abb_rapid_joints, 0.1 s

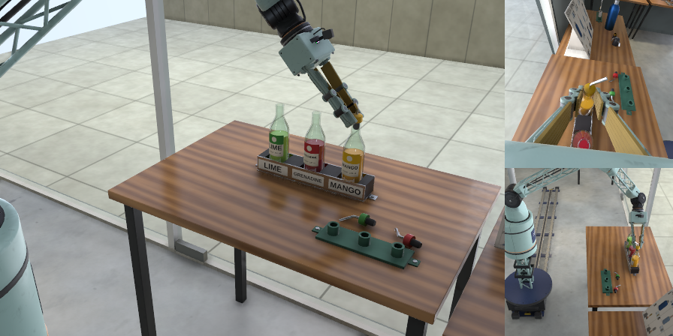R joints 4 56 80 -54 57 -58, 946 -288 224, -1 -68 -73, -100 0 2, 28. Torso joints 220. Base. Camera -280 -826 747, 73 51 -46, 57 -82 -1
MoveAbsJ [3.6,55.6,80.3,-54.4,56.6,-57.6], vmax, fine, tool0;
g_MoveTo 28.4;
Set_torso [219.8];
Set_base [0.0,0.0,0.0];

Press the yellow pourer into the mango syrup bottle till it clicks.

g_MoveTo 47.6;
